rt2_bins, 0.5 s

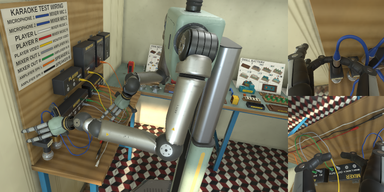R 357 -87 155, 36 -21 -91, 52 85 1, 20, tips 0 -20 129, 23 100 131, 0 18 131, -23 102 129. L 668 151 219, 87 -28 -40, -33 -94 -7, 12, tips 0 18 128, 23 -78 145, 0 -12 131, -23 -78 145. Base. Camera 278 898 821, -6 -88 -48, -100 2 9

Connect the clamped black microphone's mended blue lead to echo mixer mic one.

0 128 128 128 128 128 128 214 128 128 128 128 128 128 128 128 128 128 128 128 128 128 136 128 128 128 255 128 128 127 128 128 128 128 128 128 128 128 128 128 128 128
